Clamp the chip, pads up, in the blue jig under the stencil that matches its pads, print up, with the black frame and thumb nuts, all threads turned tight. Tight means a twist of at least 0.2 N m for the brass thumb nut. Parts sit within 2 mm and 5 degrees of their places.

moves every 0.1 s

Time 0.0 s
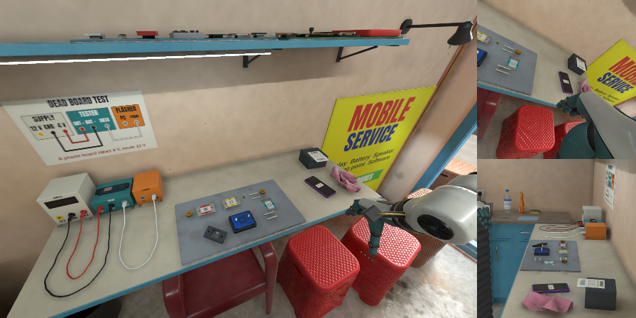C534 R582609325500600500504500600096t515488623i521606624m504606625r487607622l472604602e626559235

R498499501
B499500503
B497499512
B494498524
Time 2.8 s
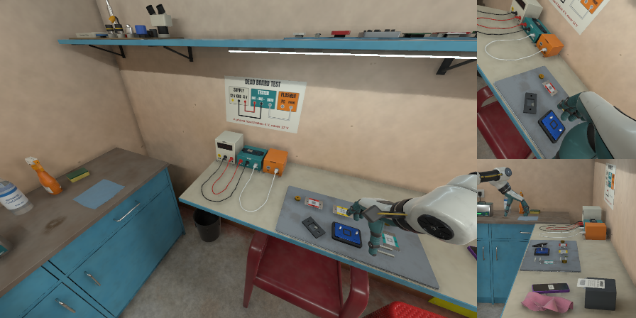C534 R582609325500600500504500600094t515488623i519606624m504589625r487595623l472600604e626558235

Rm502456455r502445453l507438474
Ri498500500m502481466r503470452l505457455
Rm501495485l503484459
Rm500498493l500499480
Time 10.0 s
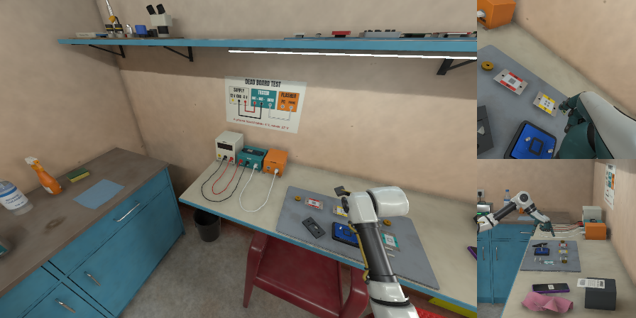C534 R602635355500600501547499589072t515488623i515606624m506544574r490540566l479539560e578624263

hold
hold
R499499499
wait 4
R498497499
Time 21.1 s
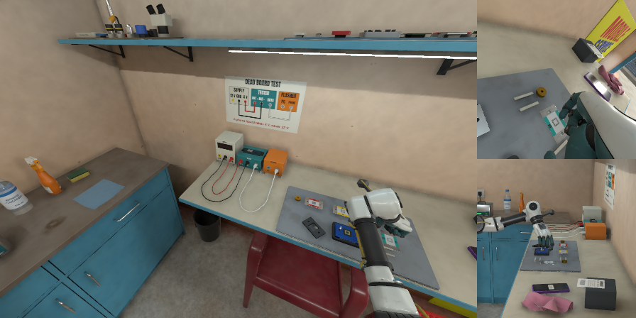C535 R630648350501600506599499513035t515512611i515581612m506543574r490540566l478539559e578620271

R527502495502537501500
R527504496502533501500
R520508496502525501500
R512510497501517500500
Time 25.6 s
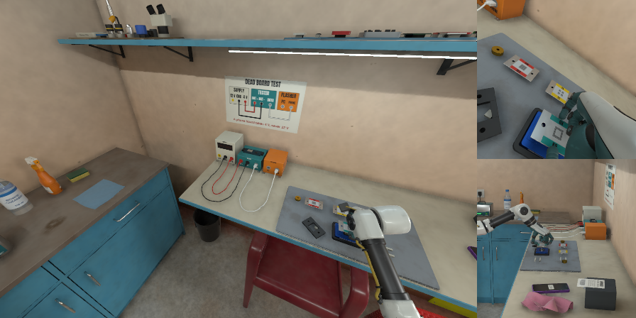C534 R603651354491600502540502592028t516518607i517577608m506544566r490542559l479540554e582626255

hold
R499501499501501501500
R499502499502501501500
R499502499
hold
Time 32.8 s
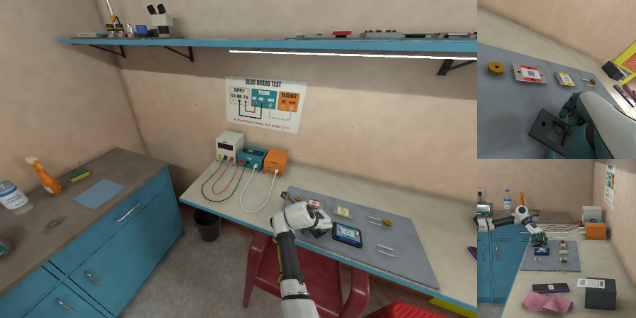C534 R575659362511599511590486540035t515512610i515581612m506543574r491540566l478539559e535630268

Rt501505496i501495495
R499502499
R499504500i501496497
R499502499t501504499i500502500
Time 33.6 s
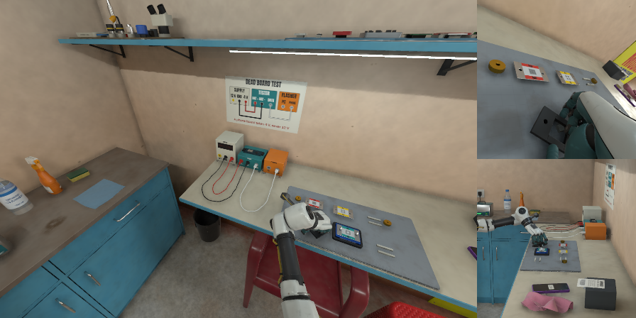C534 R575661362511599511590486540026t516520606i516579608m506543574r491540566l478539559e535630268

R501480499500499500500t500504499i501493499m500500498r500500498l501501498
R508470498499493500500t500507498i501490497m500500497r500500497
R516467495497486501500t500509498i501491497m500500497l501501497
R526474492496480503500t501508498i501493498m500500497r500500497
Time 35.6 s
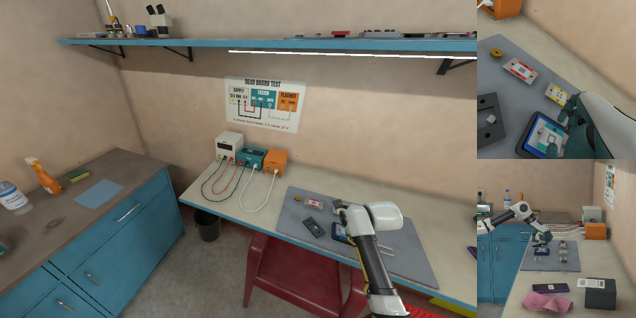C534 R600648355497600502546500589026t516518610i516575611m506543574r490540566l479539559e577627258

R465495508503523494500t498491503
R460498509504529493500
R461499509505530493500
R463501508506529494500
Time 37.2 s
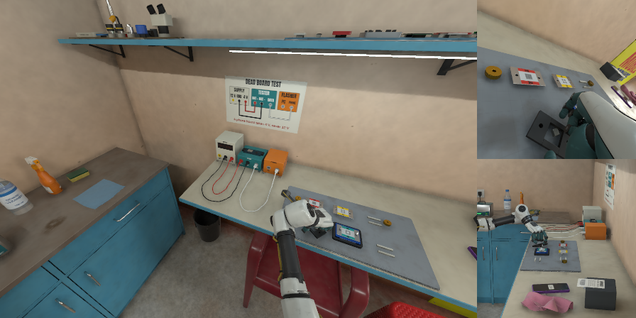C535 R575658362512599511591485540034t515513611i515581612m506543574r490540566l479539559e535630268

R500508500
hold
R499500499
hold
hold
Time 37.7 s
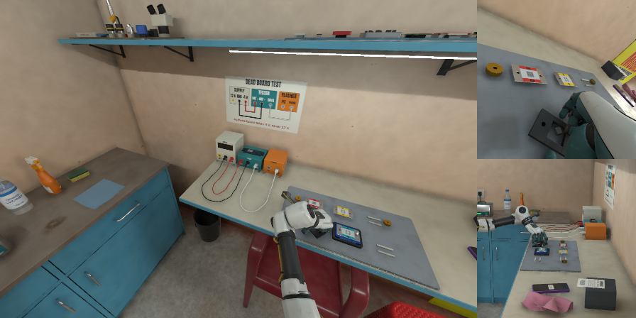C534 R575659362511599511591485540034t515513611i515581612m506543574r490540566l479539559e535630268

R499503499t502505496i501495496
R499505499
Ri501496497
Rt501505499i500502500
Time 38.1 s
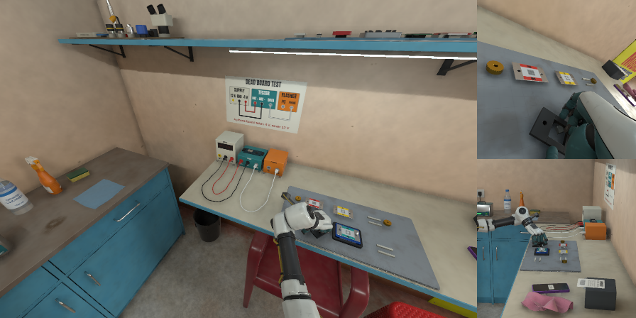C534 R575661362511599511591486540028t516517607i516577608m506543574r490540566l479539559e535630268

Rt501505500
Rt500504500
R499498499t500502499i501495498m500500499r500500499
R500490499t500505498i501490497m500500497r500500497l500500498
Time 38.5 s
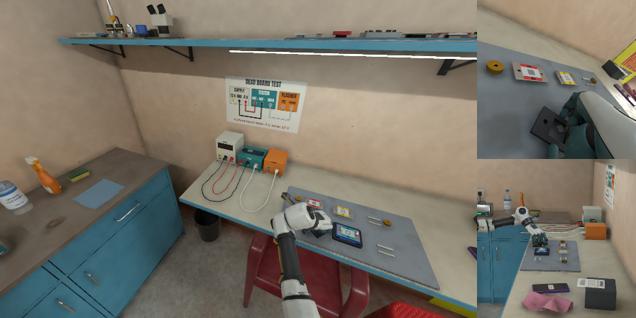C535 R575661362511599511591486540026t516520606i516577608m506543574r490540566l479539559e535630268

R501480499500498500500t500508498i501488497l501500497
R507470498498493501500i501491498m500500497r500500497
R516467495497487501500t501510498i501491498m500500497r500500497l501501497
R526474492496480502500m500500497r500500497
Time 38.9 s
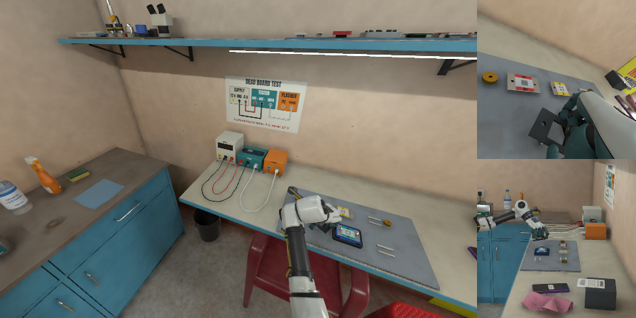C535 R580649360508599510584488552024t516519607i516575607m506543569r490540562l479540556e539630268

R533485490495476504500m500500497r500500497l500500498
R535493490495474504500t501511497m500500497r500501497l500500498
R535496490495473504500
R534499490496474505500m500500497r500501498l500501498
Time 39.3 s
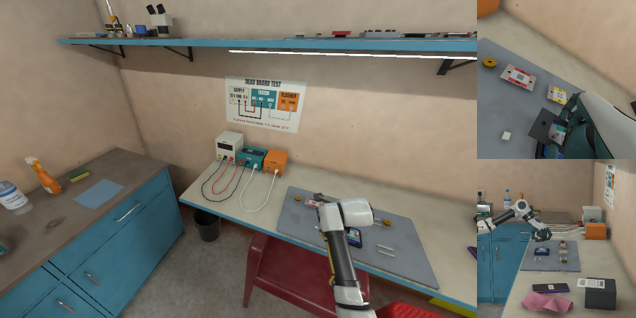C535 R595648356499600503559498581024t516519607i516575607m506543566r490541558l479540553e562631263

R530501491497478505500
R523505493499484504500m500501498r500501498l500501498
R514509495500491502500
R506506497500496501500
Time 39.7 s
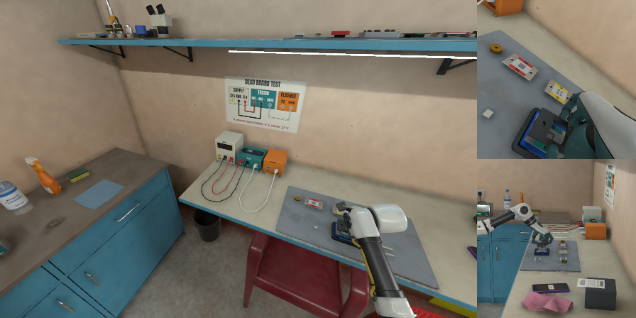C534 R603651354495600500541502591025t516520607i516575607m506544564r490541557l478541551e580626257

Rm500501499r499501499l500501499
hold
hold
R500499500496501506500
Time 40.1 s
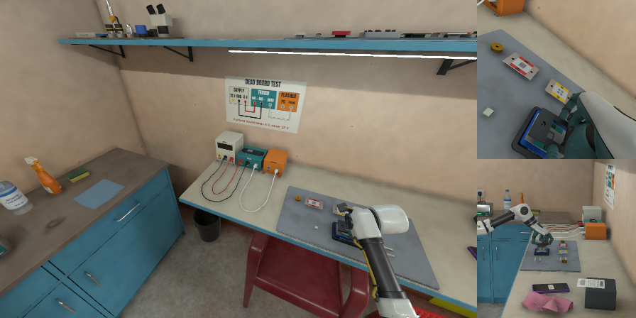C534 R604651354494600500540502592025t516520607i516575607m506545563r490542556l478542551e581626256

R501500501493501511500
R501500501495501509500
hold
R499499499
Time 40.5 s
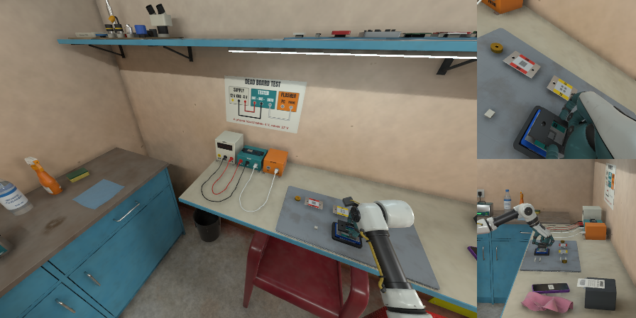C535 R604652354483598494541513590025t516520607i516575607m506545563r490542556l478542551e583623259

R498499499
R498500499
hold
hold
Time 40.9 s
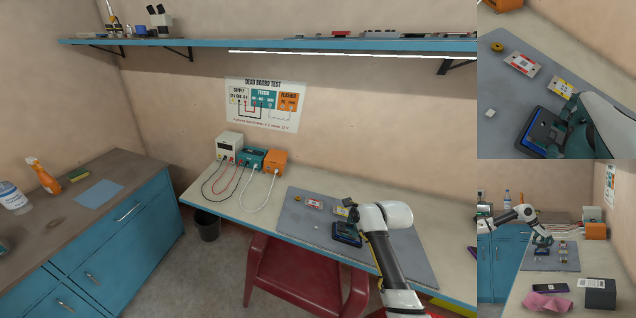C534 R604652354483598494541513591025t516519607i516575607m506545563r490542556l478542551e583623259

R500499499
hold
R500499500
R499499500
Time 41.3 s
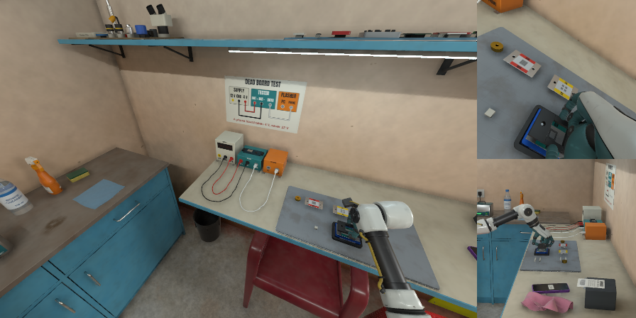C534 R604653354483598494541513591025t517519607i516574607m506545563r490542556l478542551e583623259

Rt501510496i501493499r500501500
R499499500
R499499499
R499499499
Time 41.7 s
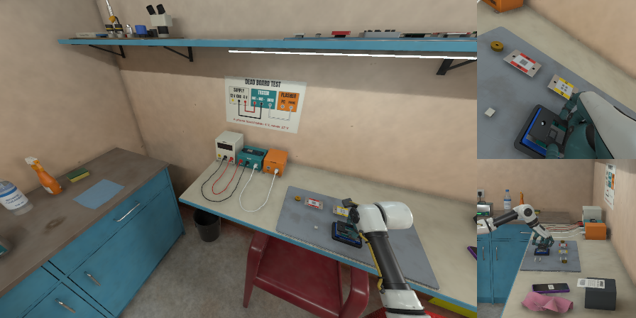C534 R604653354483598494541513591025t517520607i516575608m506545563r490543556l478542550e583623259

R499499500
hold
hold
hold
R500499500497500499500
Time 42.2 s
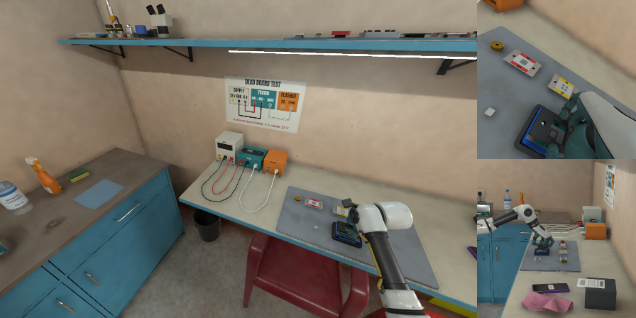C534 R604653354483598494540513591025t517520607i516575608m506545563r490543556l478542550e583624259

R500500500495501499500
R499503500496501499500
R499507500
R500508500
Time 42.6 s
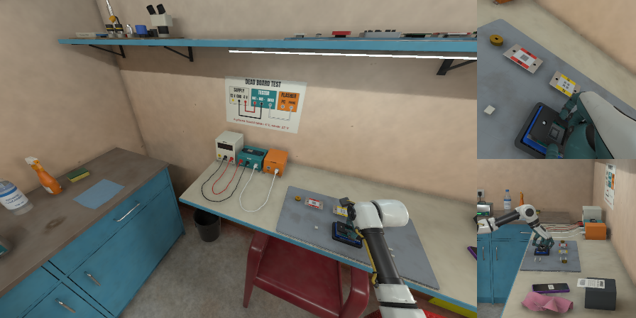C534 R604655354484598489541517590025t517520607i517575608m506545563r490543556l478542550e581623262

R500506499
R499503499
hold
hold
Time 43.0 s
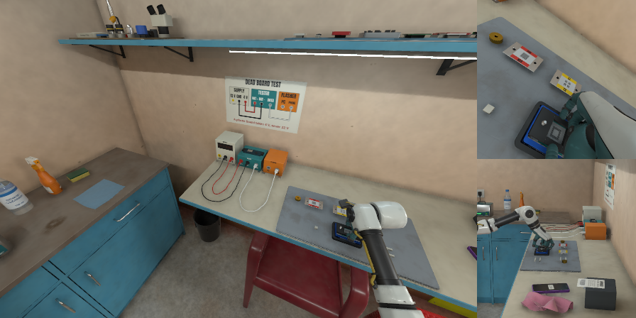C534 R604656354485598490541516590025t517520607i517575607m506545563r490543556l478542550e581624262

Rt500505499i500496500
Rt500501500i500500501
Rt500498500i500502500
R499502499t499497500i499505503
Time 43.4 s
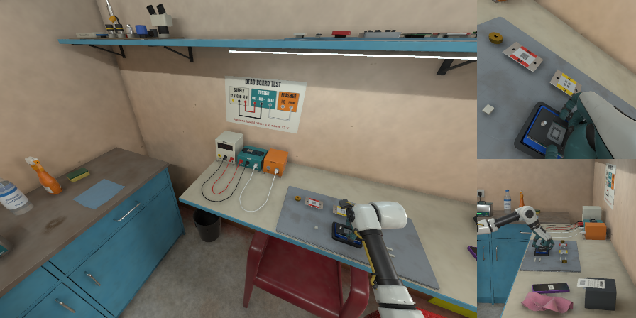C534 R604656354485598490541516590026t517518607i517575607m506545563r490543556l478542550e581624262

Rt498492504i499509508m500499503r500499502l500499501
Ri498510509m500499507r500497503l501498505
Rt499496503i498512508m500498507r500498506l500499504
Rt500499502i498510505m500499507r500499504l501499506
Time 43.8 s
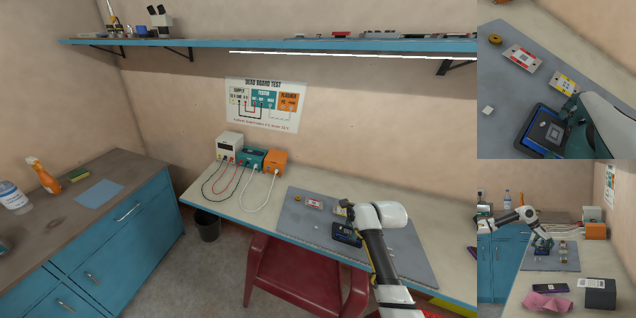C534 R604656355485598491541515590034t515511611i516578613m506544569r490540559l478540554e581624262

Ri498511504
Ri498512503m500500503r500500502l501499504
R499503499t500501500i498513503r500500502
R499497499i497514503r500500502
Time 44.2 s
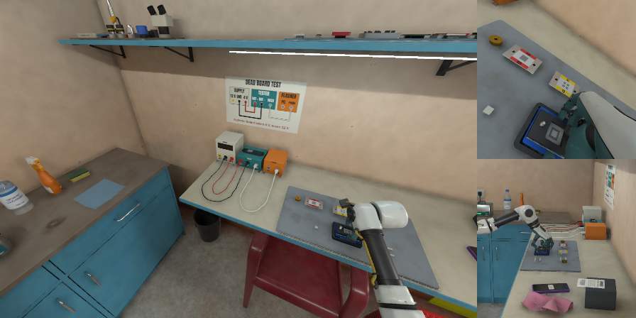C534 R604655355485598491541515590035t515511612i516579614m506543573r490540563l479539559e582624262

R499489499r500500502
R499480500i499503499m500500501r500500502
R499474500i501493497r500500502
R498477499i502492497
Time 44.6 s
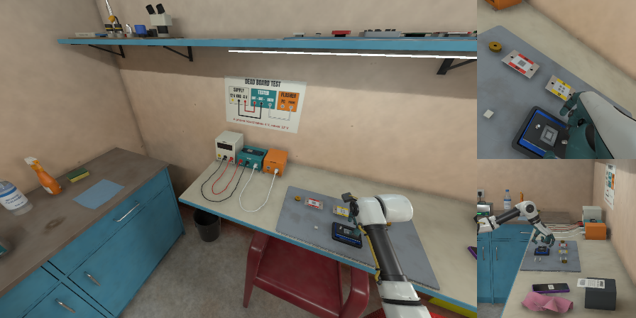C535 R604648354484598489541516590038t516512612i514588615m506543574r490540565l479539559e583622263

R498484498i501494498
Ri501497499
hold
hold
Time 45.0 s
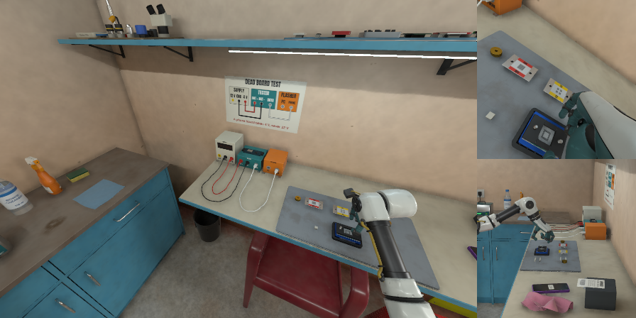C534 R604645354484598489541517589035t516512612i515582613m506543574r490540566l479539559e584621264

Rt500499500i500501501
Rt501495506i501507507m499501511
Rt501488511i503515512m499510532
Rt500481510i505519509m499538547
Rt497482505i506512504m501560537
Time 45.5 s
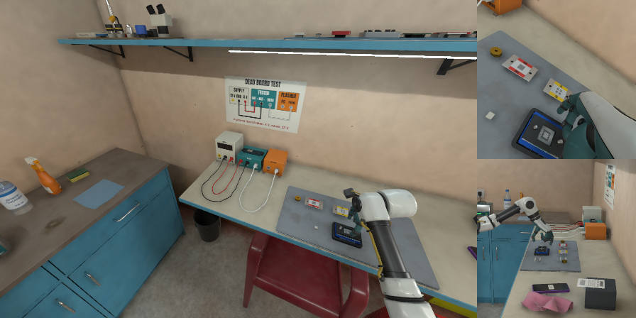C534 R604645354484598489541517589061t516500622i518598624m505554608r490540566l479539559e584621264

Rt502488501m501552518
Rt500496500i504503500m501529502
Rt500499499
Rt499500500
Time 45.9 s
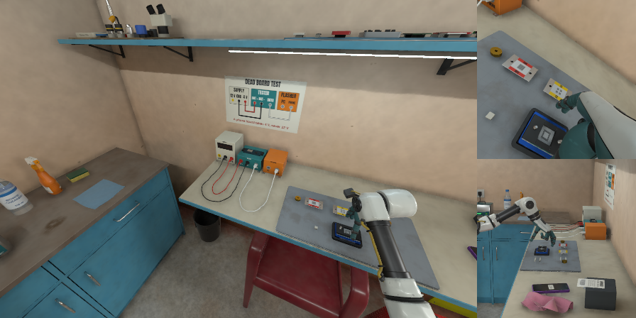C534 R604645354484598489541517589096t516488623i524605624m506605625r490540566l479539559e584621264

R504496500t499512501i500486501m500488500
R513493503501500499500t500515501
R525493506502501498500t500513500i500488500m500488500
R536496509502502497500t500510500i500490500m500488500
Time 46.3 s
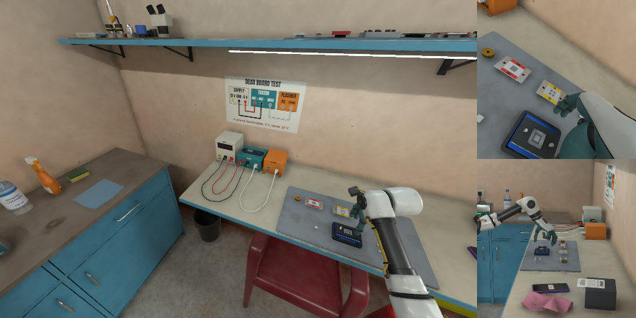C534 R610643355485598490542515589075t515502624i524591626m506594625r490540566l479539559e587619265

R544497511503503495500t500513500i500489500m500488500
R546497512503503494500t500513500i500489500m500488500
R546498511504503494500t500511500i500489500m500488500
R545498511504503494500t500499500i500499500m500499500
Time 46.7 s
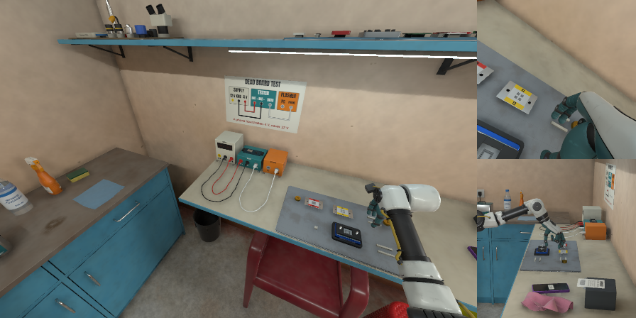C535 R630643361492600494546509588047t515516624i524578626m506579625r490540566l479539559e591612270

R544499511504503494500t500507499i500496499m500496499r500500499l500500499
R542500510504503494500t500502500i500496500m500495500r500500501l500500501
R535504508503503495500t500504500m500495500r500500501
R523508505t500502500i500499500m500499500r500500501l500500501
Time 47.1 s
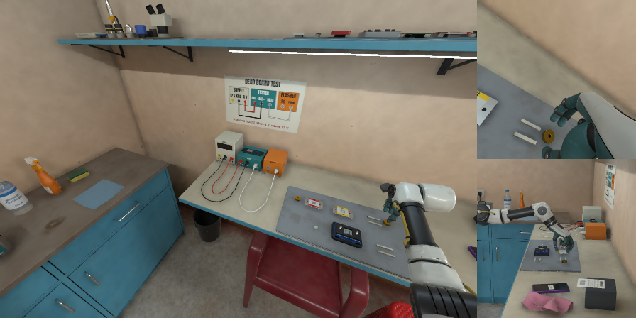C535 R646644365498600499550502587039t515519624i524574625m506574625r490540566l479539560e593604277

R511508503501501498500t501514498i499494499m500495499r500500498l500500498
R503503500t500502500i500499500m500499500r500500499l500500499
Rt500505499i500496499m500496499r500500499
Rt499494501i501502500m500501500r500500501
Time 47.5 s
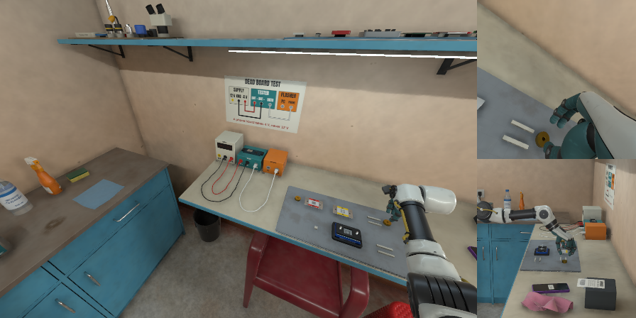C535 R651647366500600500551500586029t516526624i523570625m506571625r490540565l478539559e592602280

hold
R499502499i500503501m500502501
R498509499
R498514498
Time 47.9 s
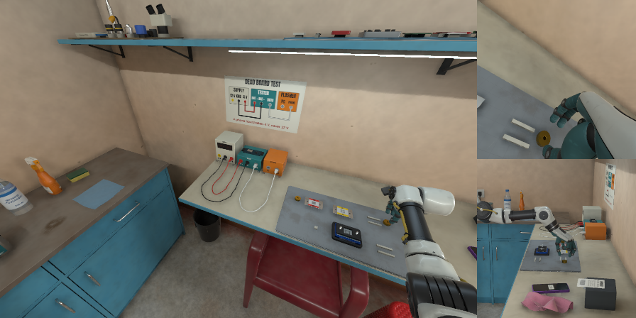C535 R651648366500600500551500586035t515522624i524572625m506572625r490540566l478539559e592602280

R498516498
R498515498
R498510499
R499505499
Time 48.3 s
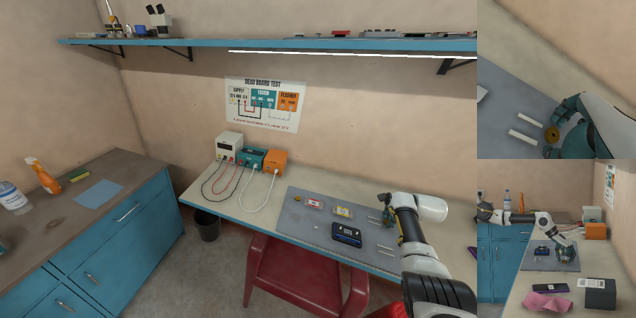C535 R651656366500600500551500586035t515522624i524572626m506572625r490540566l478539559e590602281

R499501498
hold
hold
hold
hold
